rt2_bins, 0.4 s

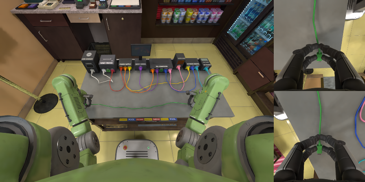R 389 -386 44, 0 -1 -100, 97 -24 0, 0, tips 19 -3 146, 18 6 146, -18 13 146, -18 -13 145. L 385 351 44, 0 1 -100, -100 7 0, 0, tips 18 4 147, 18 -9 148, -18 -12 146, -18 13 146. Base. Head 0 58. Camera 101 0 679, 53 0 -85, 0 -100 0

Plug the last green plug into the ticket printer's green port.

0 159 151 148 127 128 182 254 128 128 128 128 128 128 128 128 128 128 128 128 160 114 148 128 129 82 255 128 128 128 128 128 128 128 128 128 128 128 128 128 128 128 128 128
